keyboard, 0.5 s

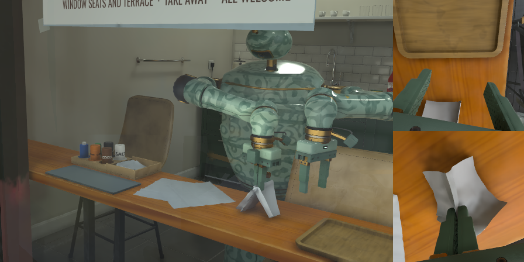R 198 384 1180, 0 100 1, 63 1 -77, 2. L 315 333 1045, -1 100 0, -78 -1 -62, 70. Base. Camera 474, 1 19 98, 100 -4 0

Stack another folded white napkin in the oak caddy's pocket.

R> r34 w1 x2
